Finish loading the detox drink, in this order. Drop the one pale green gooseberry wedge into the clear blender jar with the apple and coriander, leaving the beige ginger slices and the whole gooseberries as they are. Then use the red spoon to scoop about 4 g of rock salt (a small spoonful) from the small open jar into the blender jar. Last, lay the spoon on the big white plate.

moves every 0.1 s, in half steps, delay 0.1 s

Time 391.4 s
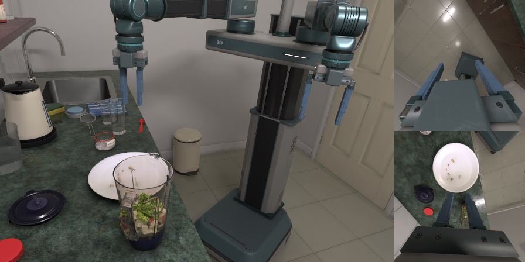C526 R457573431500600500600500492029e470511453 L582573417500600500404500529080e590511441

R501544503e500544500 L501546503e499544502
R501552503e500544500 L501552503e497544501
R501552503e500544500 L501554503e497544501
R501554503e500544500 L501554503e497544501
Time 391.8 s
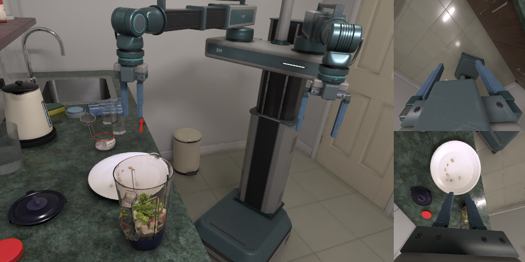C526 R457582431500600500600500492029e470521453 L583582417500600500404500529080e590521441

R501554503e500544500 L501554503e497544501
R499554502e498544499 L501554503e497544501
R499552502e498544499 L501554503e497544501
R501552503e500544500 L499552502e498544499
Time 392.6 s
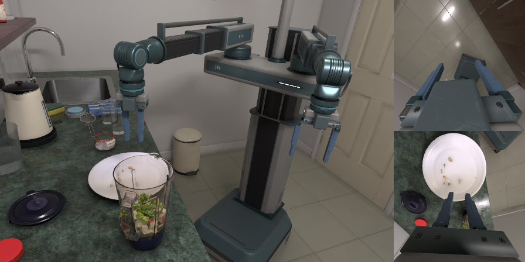C526 R457602431500600500600500492029e470541453 L583602417500600500404500529080e590541441

R501554503e500544500 L501556503e498544499
R501554503e500544500 L501554503e498544499
R499552502e498544499 L499552502e498544499
R499554502e498544499 L499554502e498544499
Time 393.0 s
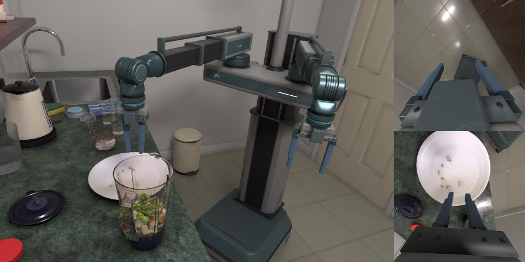C526 R457612431500600500600500492029e470551453 L583612417500600500404500529080e590551441

R501554503e500544500 L501554503e498544499
R501552503e500544500 L501554503e498544499
R501552503e500544500 L501554503e498544499
R499554502e500544500 L499554502e498544499
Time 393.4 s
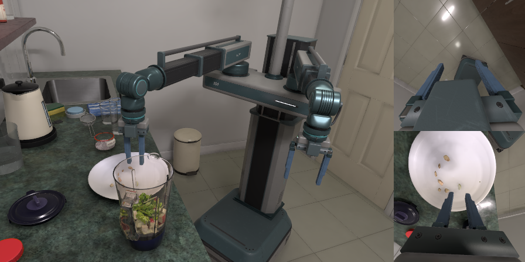C526 R457622431500600500600500492029e470561453 L583622417500600500404500529080e590561442

R499554502e500544500 L499554502e498544499
R501550503e500544500 L501550503e498544499
R501542503e500544500 L501544503e498544499
R501532503e500536500 L501532503e498536499
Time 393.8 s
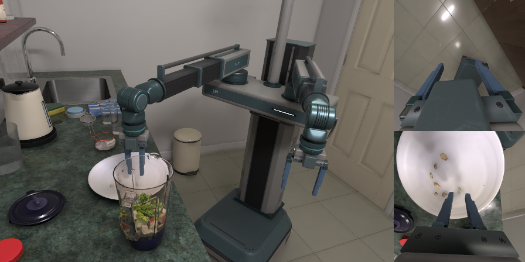C526 R457632431500600500600500492029e470571453 L583632417500600500404500529080e590571442

R499516502e500520500 L500518500e498520499
R499502502
L501498503
R501496503
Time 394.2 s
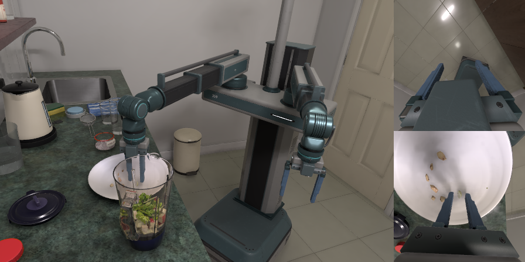C526 R457636431500600500600500492029e470573453 L583636417500600500404500529080e590573441

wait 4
R500498500
R500500500 L499500502
R501504503 L499504502
R501504503 L501506503
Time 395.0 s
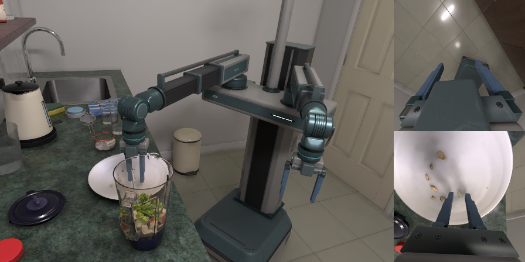C526 R457637431500600500600500492029e470574453 L582637417500600500404500529080e590574441

R501504503 L501504503
R501504503 L501504503
R501506503 L499506502
R499506502 L500506500
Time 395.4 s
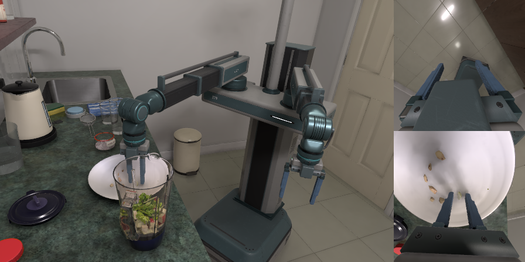C526 R457639431500600500600500492029e470576453 L582639417500600500404500529080e590576442

R499506502 L502506501
R499506502 L501506503
R501506503 L501506503
R499496502e502498501 L500496500e500498500
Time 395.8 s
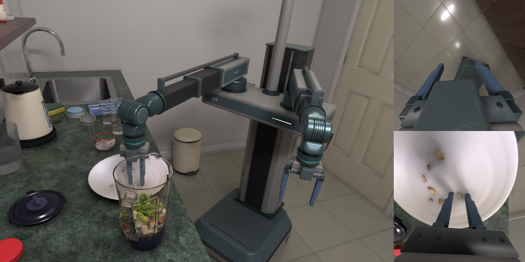C526 R457640431500600500600500492029e470577453 L583640417500600500404500529080e590577441

hold
hold
hold
R501496503
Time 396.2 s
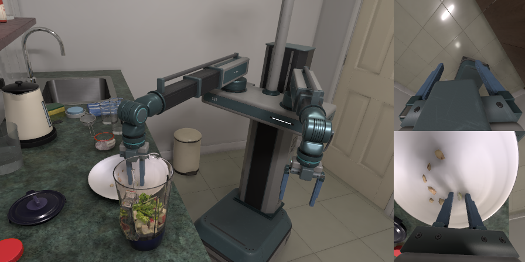C526 R457640431500600500600500492029e470577453 L583640417500600500404500529080e590577441

R501496503500500500497
hold
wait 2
R501496503499500502497
hold
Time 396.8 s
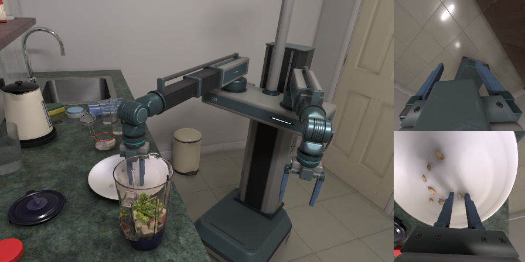C526 R457640431500600500600500492023e470577453 L583640417500600500404500529080e590577441

R499496502500500500497
hold
R499496502500500500497
R501496503
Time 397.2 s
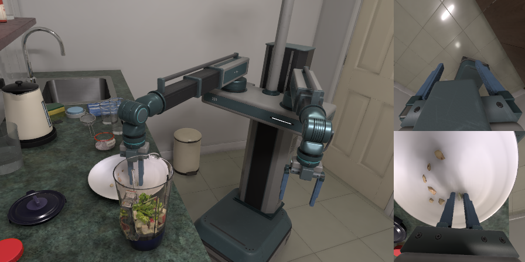C526 R457640431500600500600500492017e470577453 L583640417500600500404500529080e590577441

R501496503500500500497
hold
R499496502500500500497
hold
